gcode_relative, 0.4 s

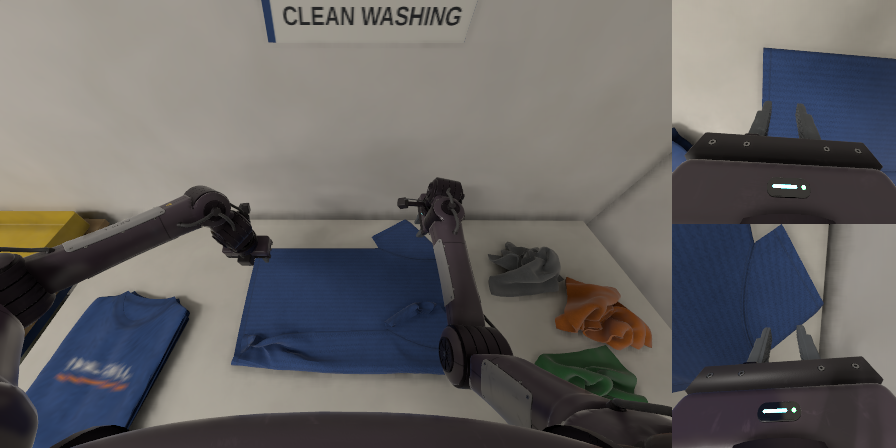R 645 -266 900, 26 -1 -97, 97 -1 26, 35. L 531 224 901, 26 -1 -97, -1 -100 0, 35. Base. Head 0 50. Camera 133 1 1531, 64 0 -77, 0 -100 0

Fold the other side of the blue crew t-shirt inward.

T1 G91 G1 X0.1 Y0.9 Z-41.2
T2 G91 G1 X0.2 Y0.1 Z-40.2
